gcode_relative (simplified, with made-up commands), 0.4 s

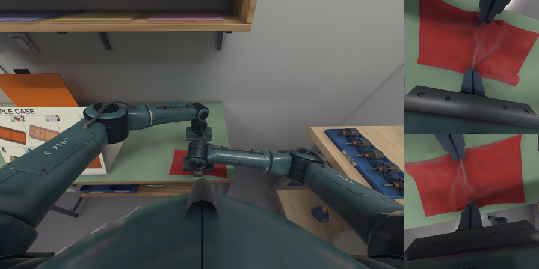R 386 15 36, 23 1 -97, 0 -100 -1, 2. L 499 15 36, -14 1 -99, 0 100 1, 2. Base. Head 0 48. Camera 108 0 576, 67 0 -74, 0 -100 0

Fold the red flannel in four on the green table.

T1 G91 G1 X7.1 Y-0.1 Z-4.6 A0.0 B0.0 C0.0 S0.0
T2 G91 G1 X0.0 Y0.0 Z0.0 A0.0 B0.0 C0.0 S5.2
